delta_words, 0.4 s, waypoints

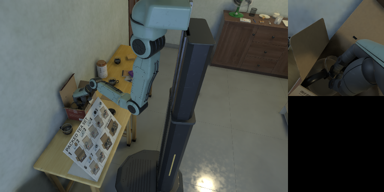R -422 1047 1007, -8 100 5, -98 -9 19, 0, tips 19 46 148, 31 63 150, 8 66 150, -14 52 67. Base. Camera 1881, 3 68 73, 100 -4 0

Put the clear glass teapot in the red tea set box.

R right 1 down 16 tipaway 0t503525490i496487495m499486492r500500500 B500500500
